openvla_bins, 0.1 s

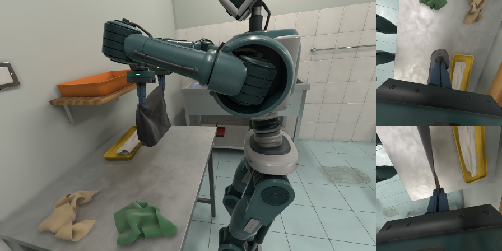R -137 -199 932, 4 90 42, -96 -8 27, 2. L -196 -107 748, -1 97 23, -96 -7 27, 2. Base. Camera 1330, -10 -90 -42

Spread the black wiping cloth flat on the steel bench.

123 131 131 129 126 131 0 123 131 132 130 127 130 2 128 128 128
